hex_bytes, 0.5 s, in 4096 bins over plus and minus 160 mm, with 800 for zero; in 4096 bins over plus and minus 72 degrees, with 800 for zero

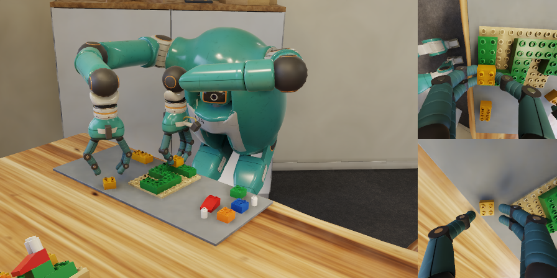R -255 491 1053, -1 100 0, 94 0 34, 41, tips 0 -30 146, 12 28 146, -12 28 146. L -83 499 1148, 0 100 2, -62 1 -78, 25, tips 0 19 144, 12 -23 145, -12 -23 146. Base. Camera 552, 1 36 93, 100 -3 0

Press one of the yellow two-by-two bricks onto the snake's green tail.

7E880396D80B7FD7F3B9080083A8068007DE80E8007D57FD8018027557EE7F97FFE5E8009818B68006BC87C8006A1888800800800
